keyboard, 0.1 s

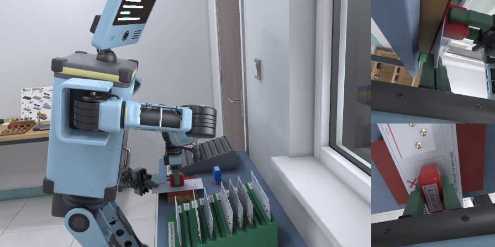R -88 624 1338, -1 100 0, 6 0 -100, 26. L -181 650 1347, 75 1 -66, 1 -100 0, 0. Base. Camera 681, -2 27 96, 100 8 0

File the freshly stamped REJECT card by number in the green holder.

R> r11 s1 x26 L> x1
